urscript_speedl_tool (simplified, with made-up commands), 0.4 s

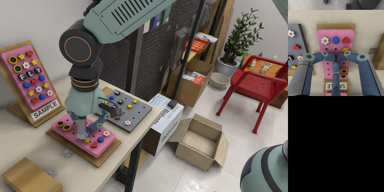R -93 422 374, 0 100 -1, -87 0 -49, 8, tips 0 -11 133, 10 6 134, -12 7 133. Base. Camera 464, 9 60 79, 99 -15 0

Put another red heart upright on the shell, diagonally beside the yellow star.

speedl(in_tool([0.000, 0.000, 0.006, 0.00, 0.00, 0.00]), a=5)
rq_move(255)
set_thumb([0.000, -0.006, 0.004])
set_index([0.007, 0.005, 0.006])
set_middle([-0.008, 0.005, 0.006])
set_base([0.000, 0.000, 0.000])
